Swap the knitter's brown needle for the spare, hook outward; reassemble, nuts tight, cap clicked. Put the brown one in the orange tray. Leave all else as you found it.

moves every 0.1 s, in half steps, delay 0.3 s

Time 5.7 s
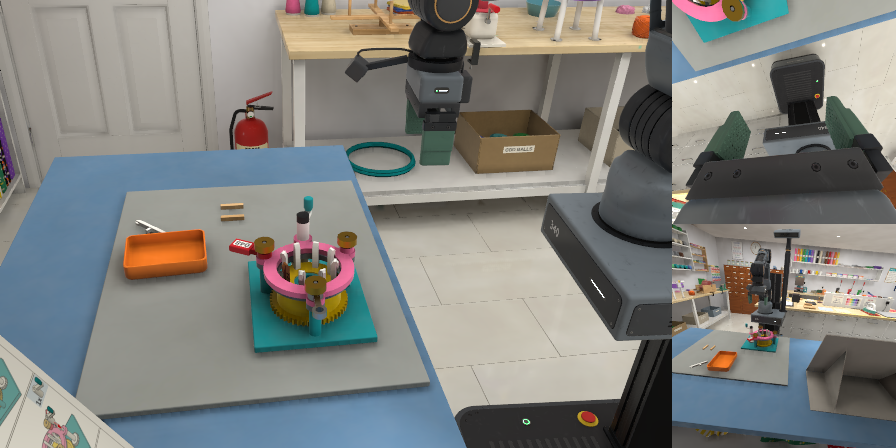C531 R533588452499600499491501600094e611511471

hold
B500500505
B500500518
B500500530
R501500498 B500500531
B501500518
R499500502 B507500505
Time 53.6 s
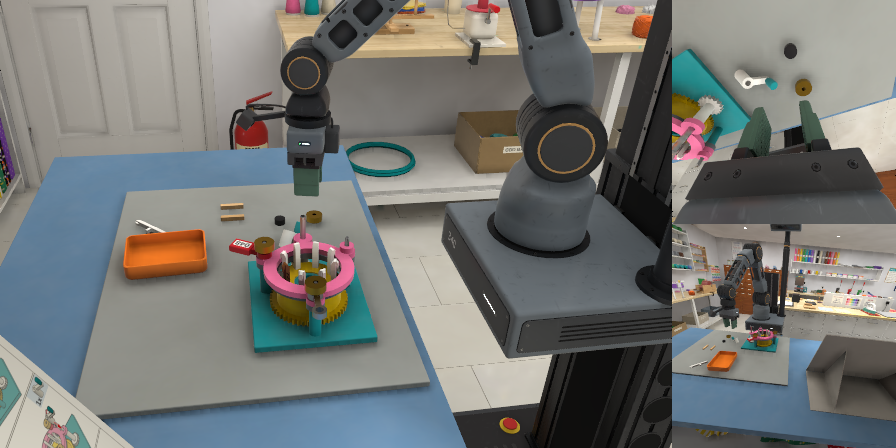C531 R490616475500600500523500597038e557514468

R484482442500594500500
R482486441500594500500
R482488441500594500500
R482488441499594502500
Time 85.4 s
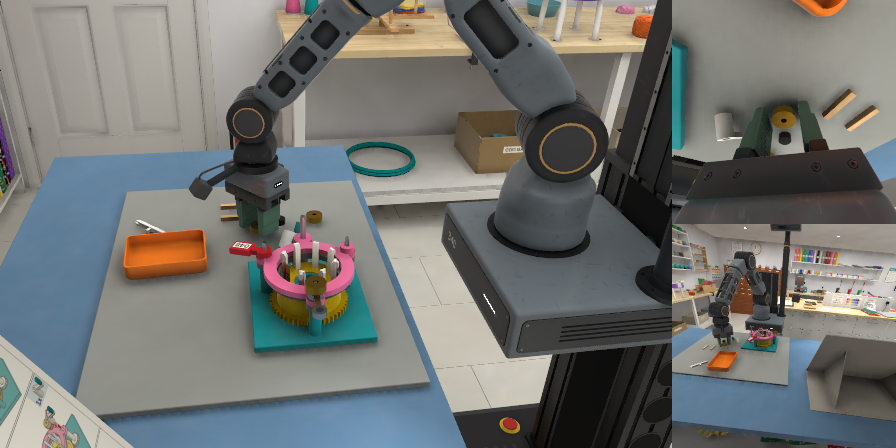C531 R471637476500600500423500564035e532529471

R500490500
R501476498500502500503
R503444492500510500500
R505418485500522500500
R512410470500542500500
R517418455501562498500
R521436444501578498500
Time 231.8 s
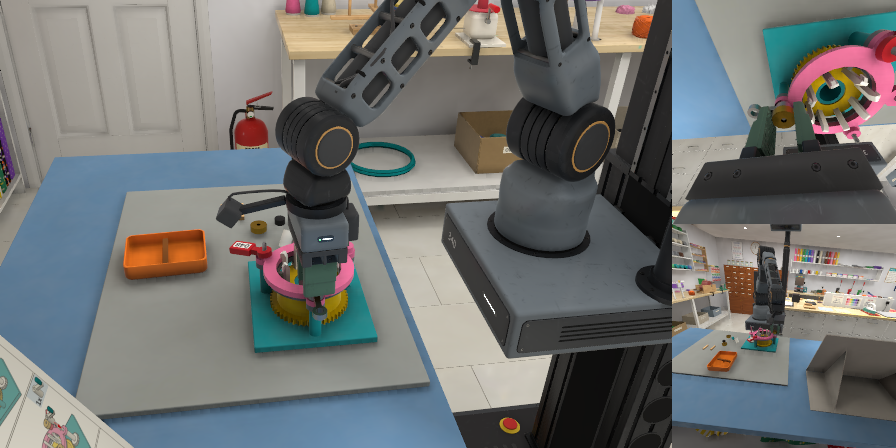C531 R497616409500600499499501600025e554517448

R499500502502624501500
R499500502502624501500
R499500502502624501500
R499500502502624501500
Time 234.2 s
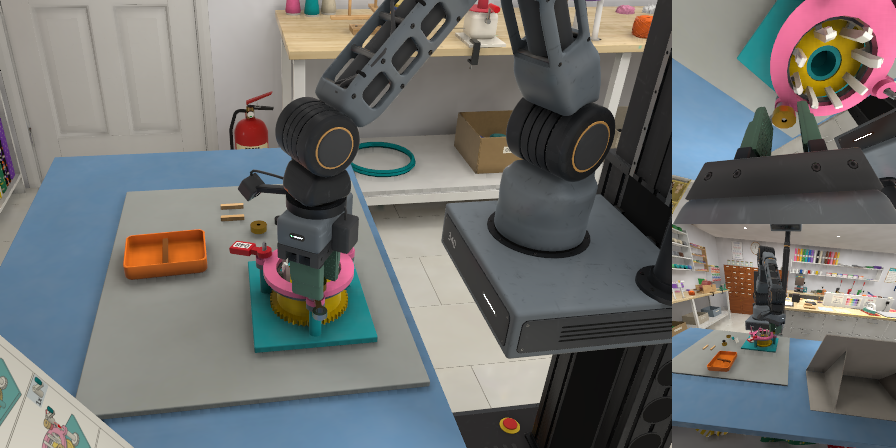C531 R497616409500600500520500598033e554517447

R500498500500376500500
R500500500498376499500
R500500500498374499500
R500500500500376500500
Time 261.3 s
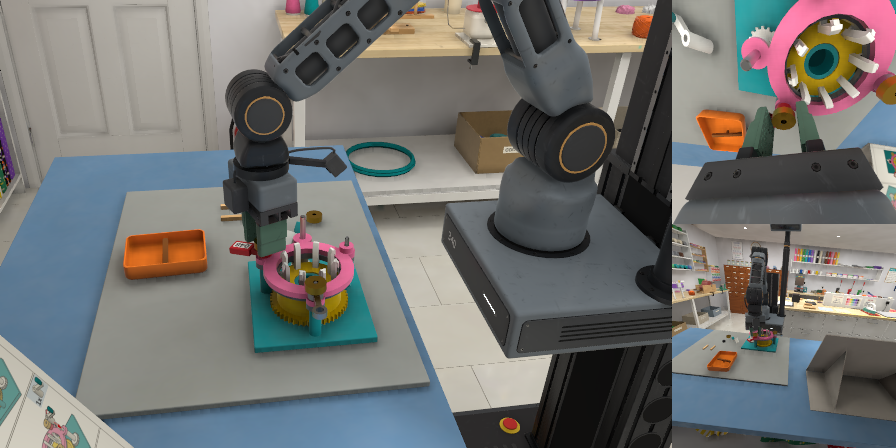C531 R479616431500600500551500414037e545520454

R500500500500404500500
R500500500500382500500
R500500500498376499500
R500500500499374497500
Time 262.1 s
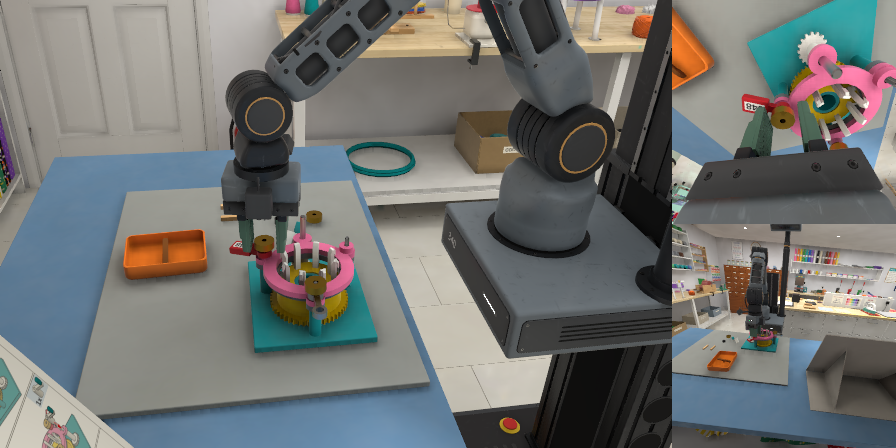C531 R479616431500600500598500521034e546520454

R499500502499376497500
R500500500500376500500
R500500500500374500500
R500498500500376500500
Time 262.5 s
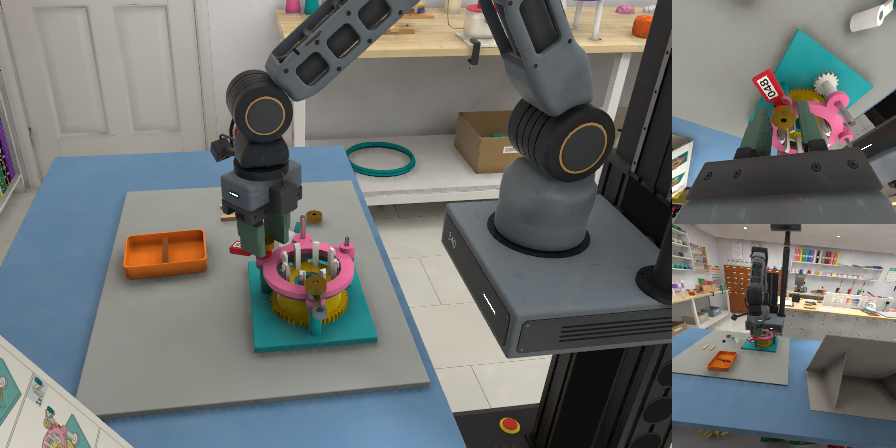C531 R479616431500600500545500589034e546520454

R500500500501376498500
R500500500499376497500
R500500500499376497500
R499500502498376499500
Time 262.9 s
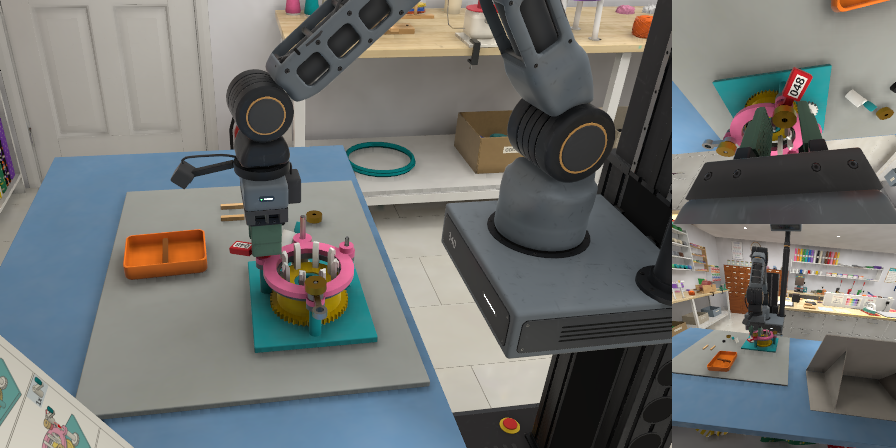C531 R479616431500600500458499591034e546520454

R500500500500374500500
R500500500500376500500
R500498500500376500500
R500500500499376497500
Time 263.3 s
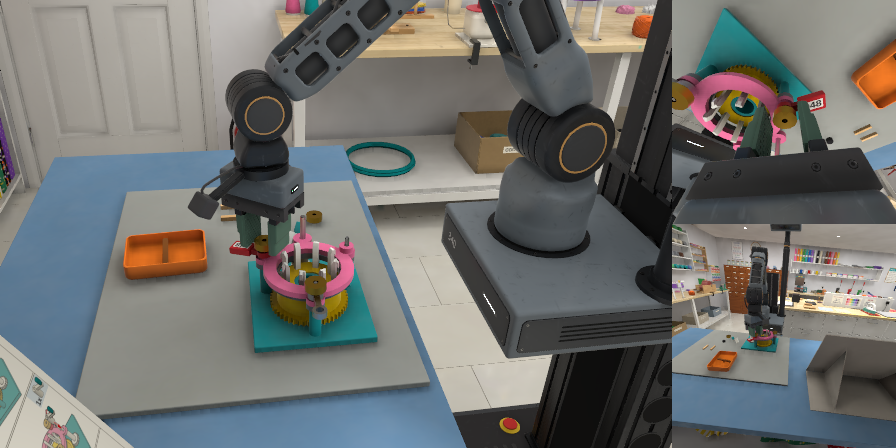C531 R479616432500600500403500524034e546520454

R500500500499384497466
R500500500500426500500
R500498500499470502500
hold
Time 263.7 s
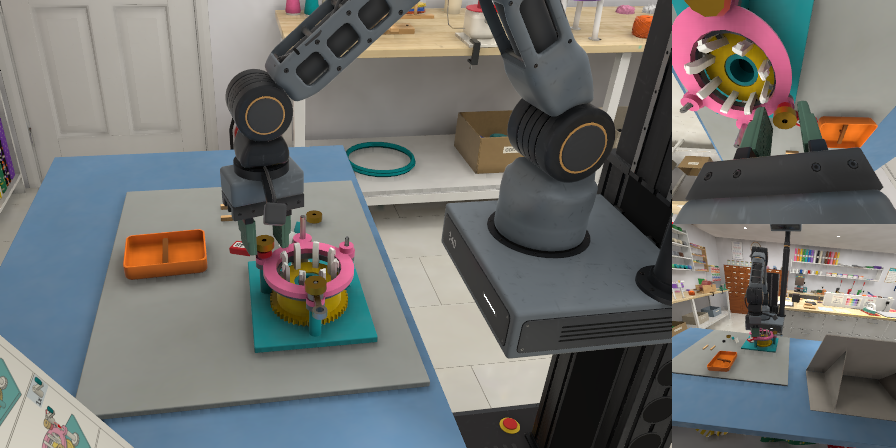C531 R479616431500600500414501449034e546520454

hold
hold
R500502500500508500500
R500502500500550500500
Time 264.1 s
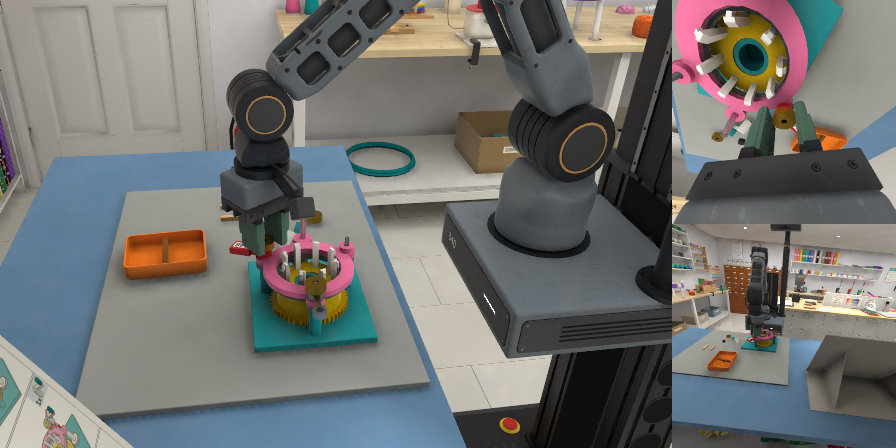C531 R479616431500600500428500430027e546520454

R500502500500596500500
R500502500500620500500
R499502502502624501500
R501502503502624501500
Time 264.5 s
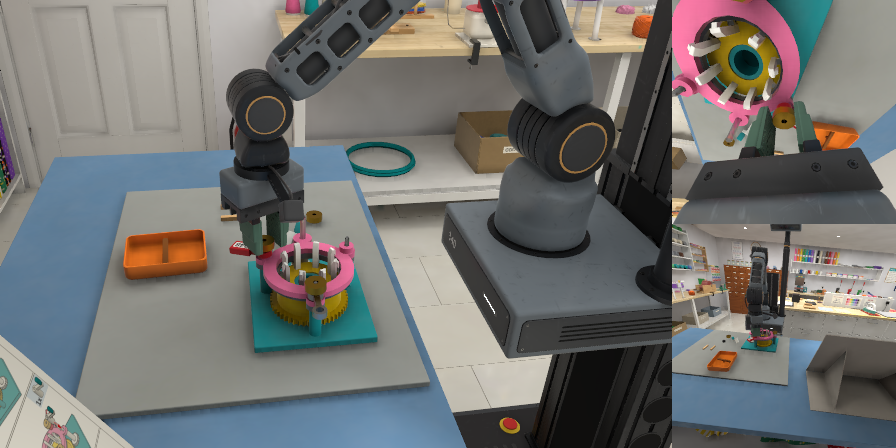C531 R479616431500600500409500458027e546520454

R502502501502624501500
R502502501502626501500
R504502501502626501500
R504502501502624501500
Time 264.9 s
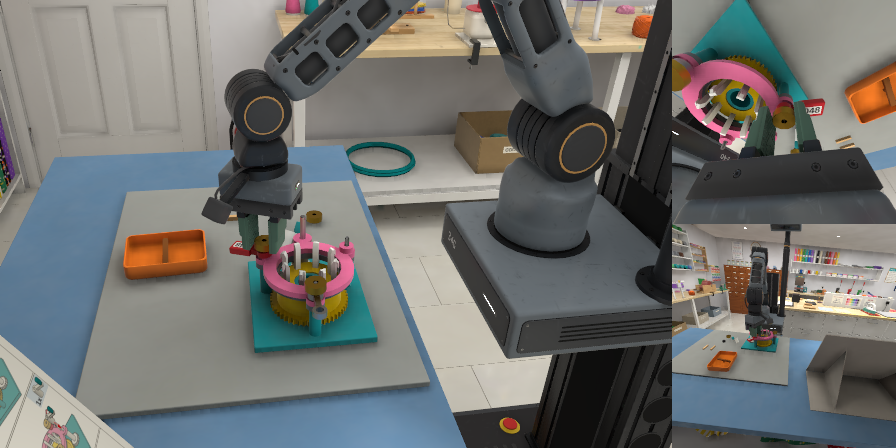C531 R478616431500600500406500535027e546520454

R504502501502624501500
R504500499502624501500
R504500499502624501500
R504500499500624500500
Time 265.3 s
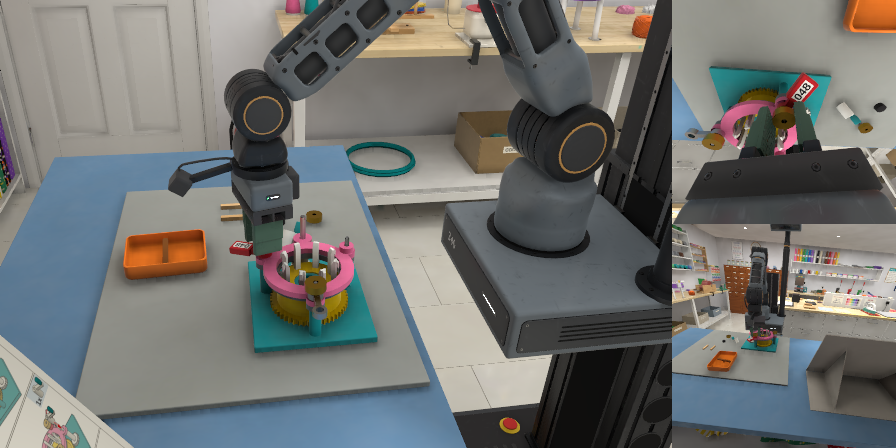C531 R478616432500600500480500598026e546520454

R504500499500626500500
R503500499500626500500
R503500497500624500500
R503500497502624501500
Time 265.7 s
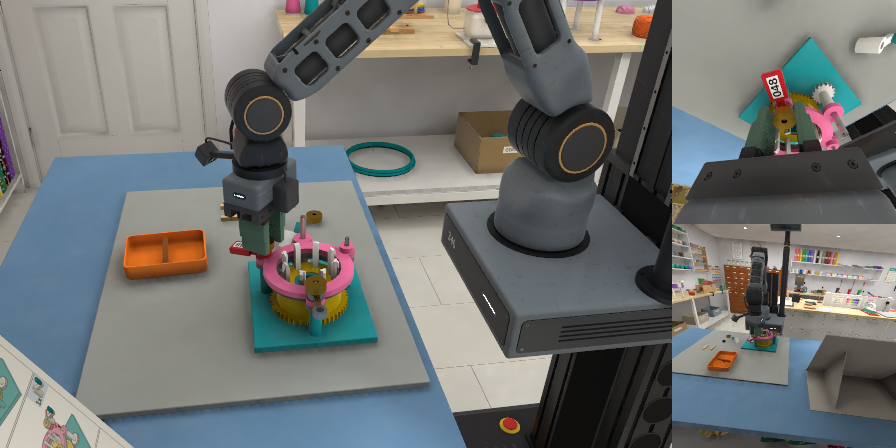C531 R478616432500600500564500577026e546520454

R503500497502624501500
R501500496499624502500
R501502496499626502500
R501500496501626503500
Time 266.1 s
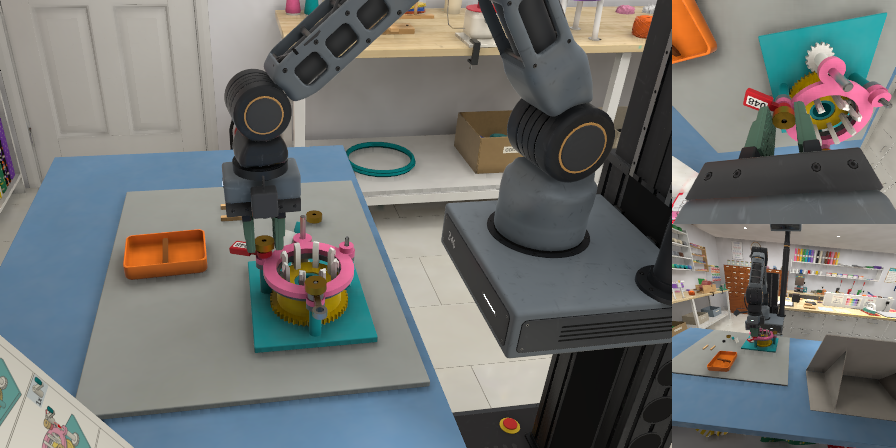C531 R478616432500600501600500498026e545520454

R501500496501616503510
R501500498501574503507
hold
R499500497500504500500
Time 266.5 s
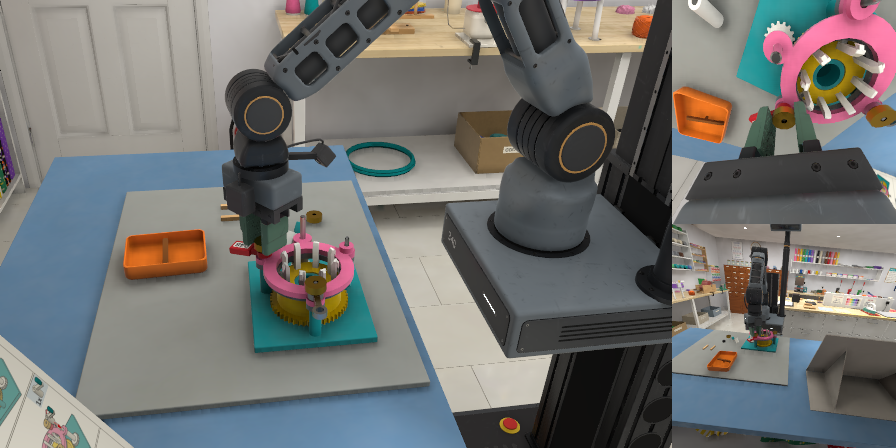C531 R479616432500600500562500421026e546520454

hold
R500500500
hold
hold
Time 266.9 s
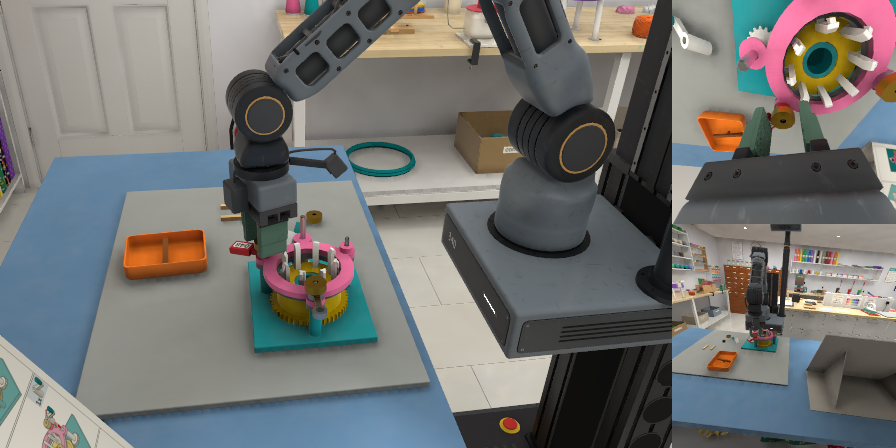C531 R479616431500600500551500414033e546520454

hold
R500500500500450500500
R500500500500400500500
R500500500500378500500
R500500500499376497500
R500500500499376497500
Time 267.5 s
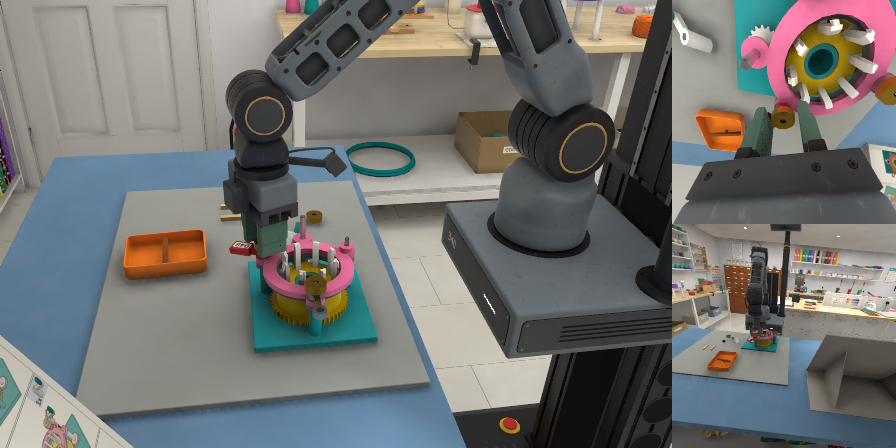C531 R479616431500600500561500421033e546520454

R500500500498376499500
R500500500500376500500
R500500500500374500500
R500500500499374497500
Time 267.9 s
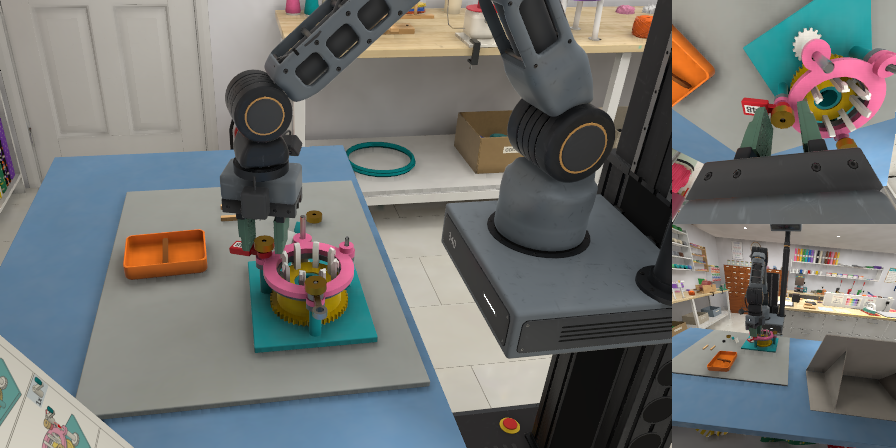C531 R479616431500600500600500509033e546520454

R499500502499376497500
R499500502500376500500
R500500500500376500500
R501498498499374497500
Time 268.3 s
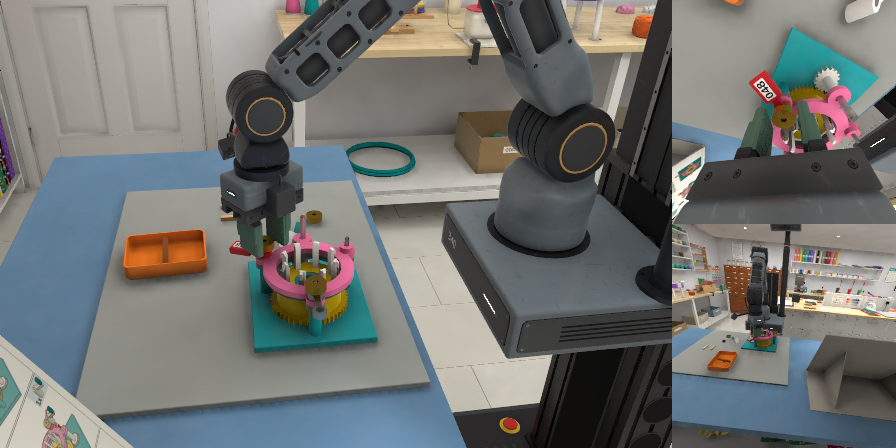C531 R479616431500600500554500584033e546520454

R500498500499376497500
R500500500498376499500
R500500500500376500500
R500500500500376500500
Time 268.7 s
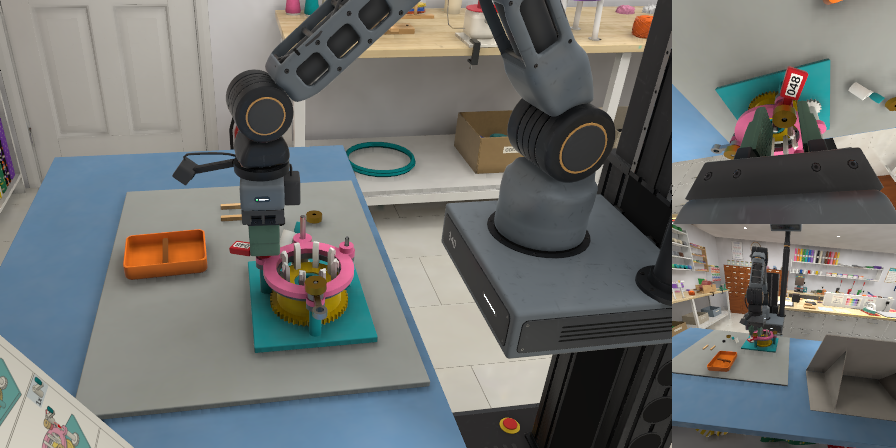C531 R479616431500600500468500595033e546520454

R500500500500376500500
R500500500499376497500
R500500500499376497500
R500500500498376499500
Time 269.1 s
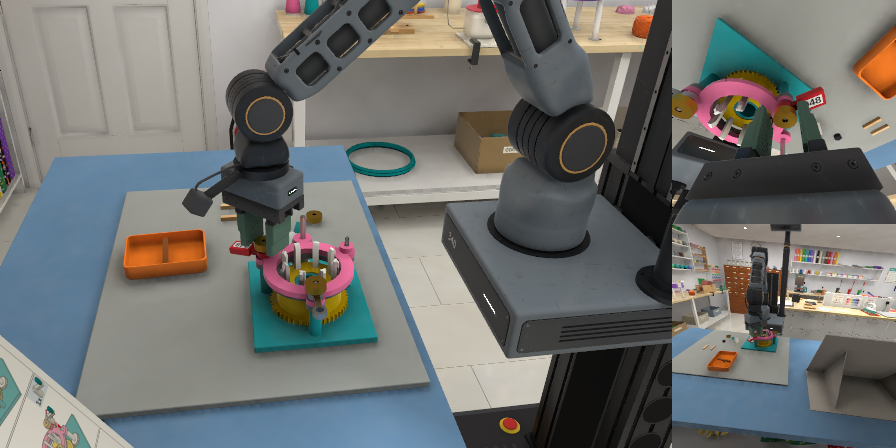C531 R479616431500600500406500534033e546520454

R500500500500384500467
R500498500500426500500
R500500500500470500500
hold
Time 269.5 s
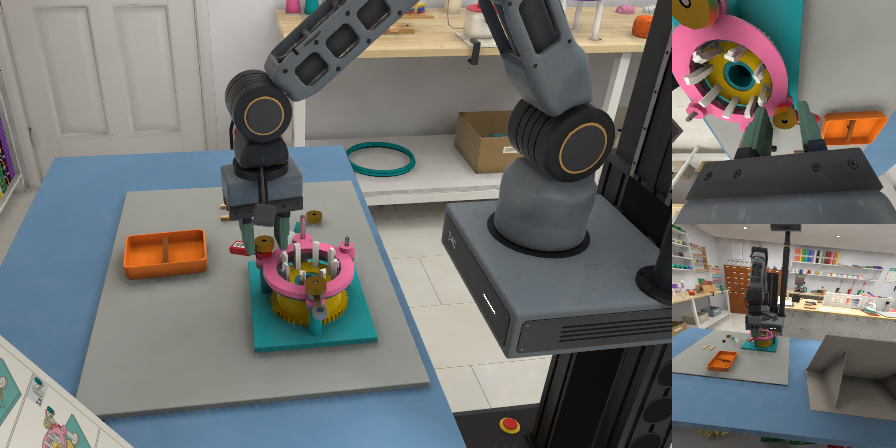C531 R479616431500600500414500449033e546520454

hold
hold
R499500502500508500500
R499500502500550500500
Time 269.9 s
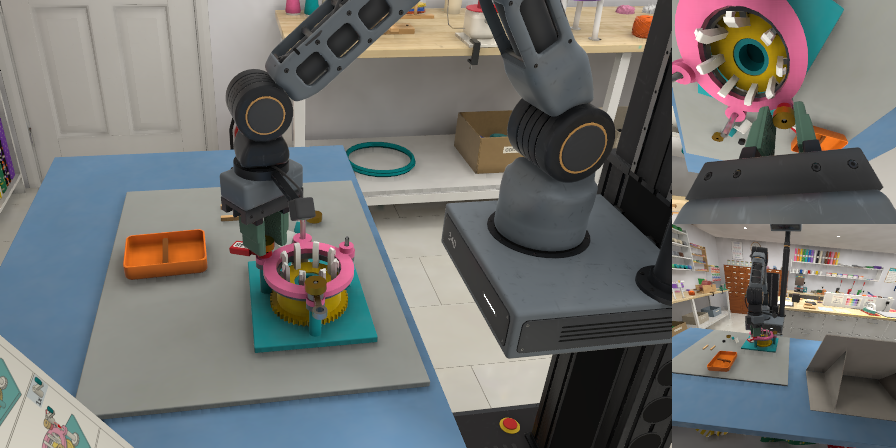C531 R479616431500600500428500430025e546520454

R500500500500596500500
R499500502502620501500
R499500502502624501500
R501500503502626501500
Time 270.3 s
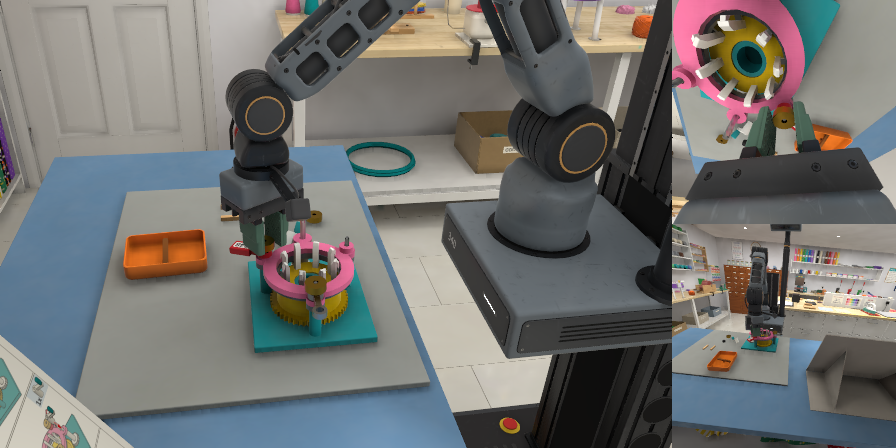C531 R479616431500600500414500449025e546520454

R502500501502626501500
R502500501502626501500
R504500501502624501500
R504500501502624501500
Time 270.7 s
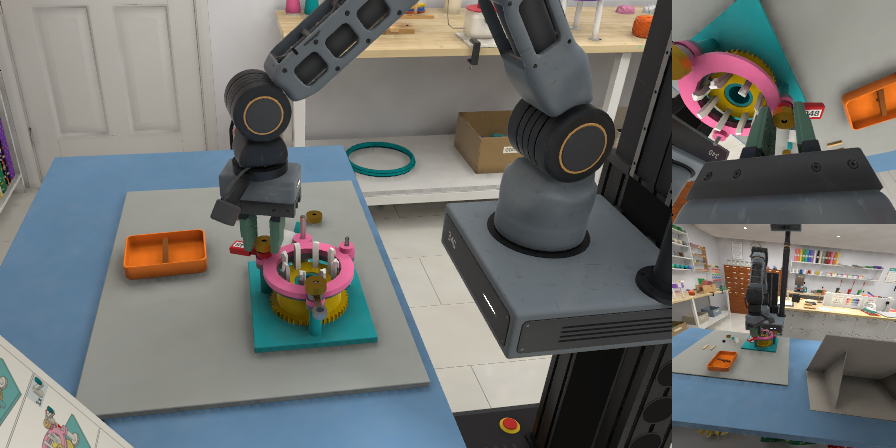C531 R478616431500600500406500535025e545520454

R504500501502626501500
R504500501502624501500
R504500499502624501500
R504500499502624501500
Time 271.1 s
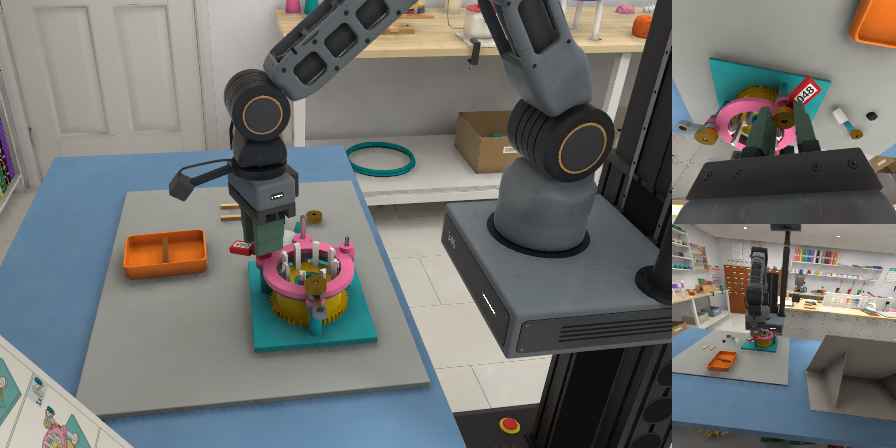C531 R478616431500600499469501595025e545520454

R504500499503624499500
R505500498503624499500
R503500497502626501500
R503500497500626500500
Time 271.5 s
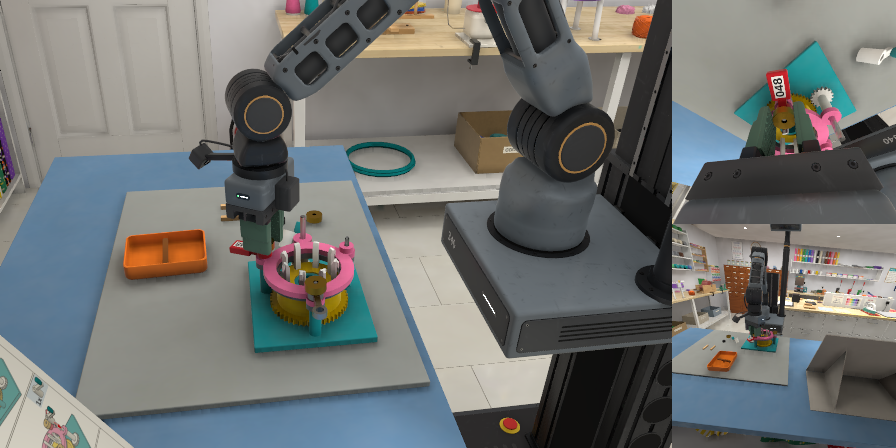C531 R478616432499600500555501583025e546520454

R503500497500624500500
R501500496500624500500
R501500496500624500500
R501500496501624503500
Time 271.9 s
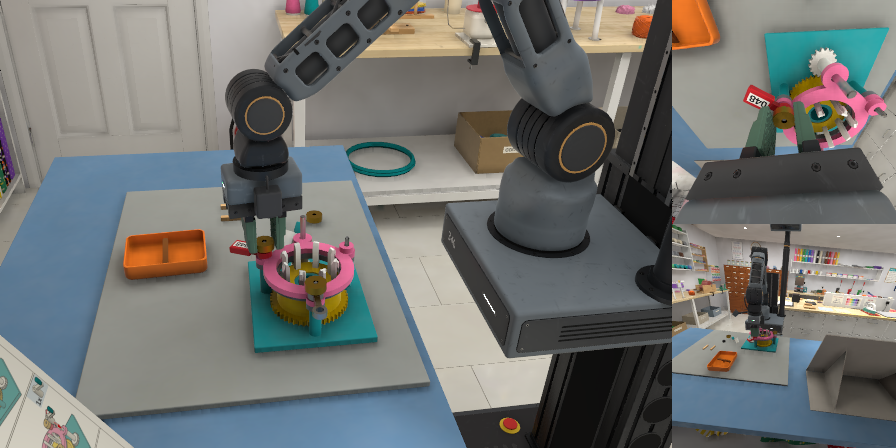C531 R478616432500600500598500519025e546520454

R501500496501616503510
R499500496502576501508
R499500497500530500500
hold
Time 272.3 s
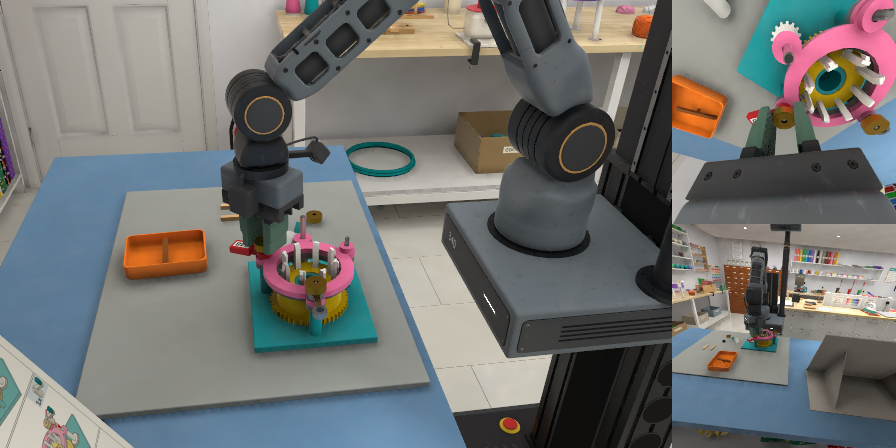C531 R479616432500600500577500436025e546520454

R500500500500492500500
R500500500500450500500
R500500500500404500500
R500500500500380500500
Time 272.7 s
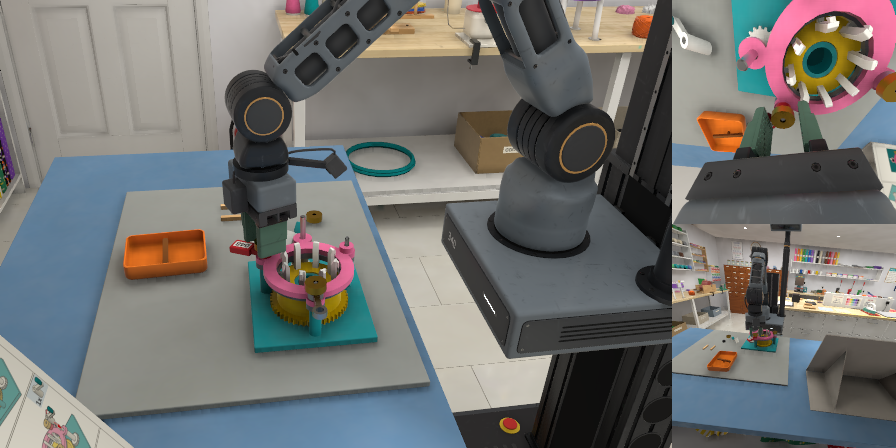C531 R479616431500600500551500414033e545520454

R500500500498376499500
R500500500498376499500
R500500500499374497500
R500498500501374498500
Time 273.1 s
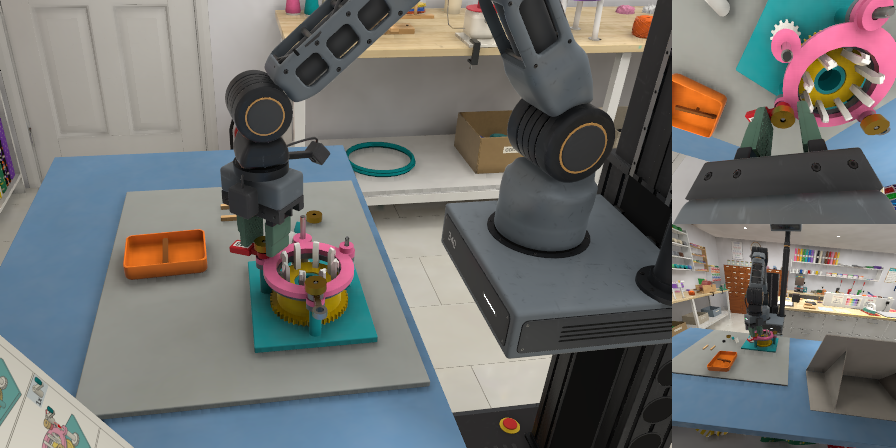C531 R479616431500600501594500465033e546520454

R500500500500376500500
R500500500498376499500
R500500500499376497500
R500500500501376498500
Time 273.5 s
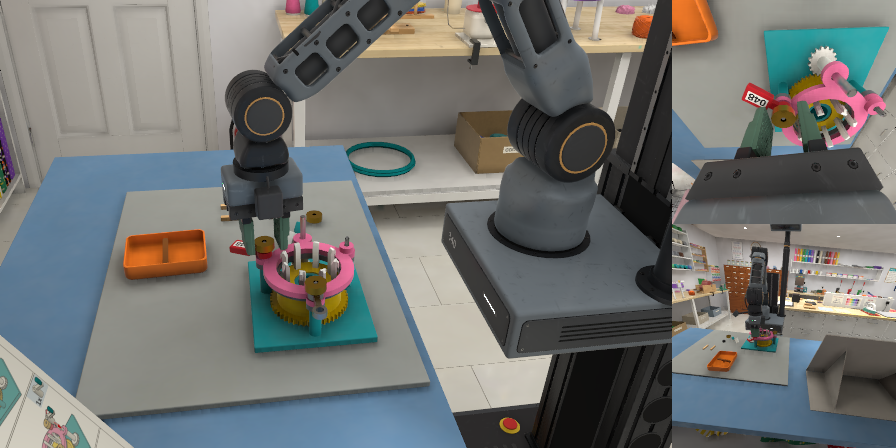C531 R478616431500600501585500552033e546520454

R500500500500376500500
R500498500498376499500
R499498502499376497500
R500500500501374498500
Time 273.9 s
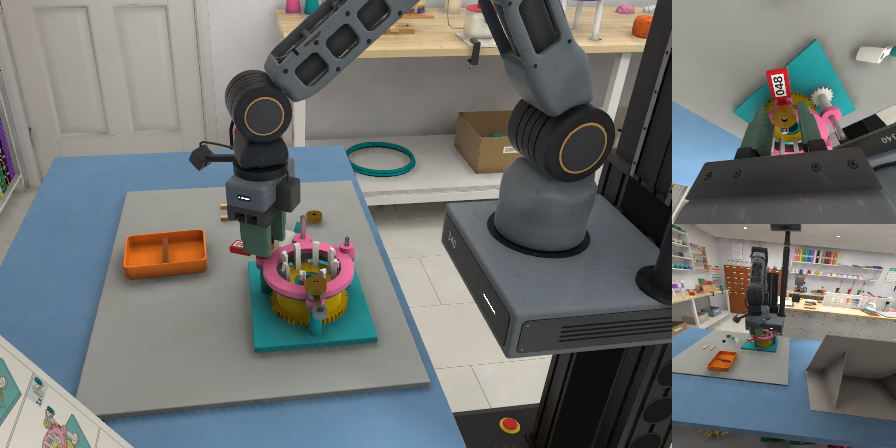C531 R479616431500600501513499599033e546520454

R500500500500374500500
R500500500498376499500
R499500502499376497500
R500500500501376498500
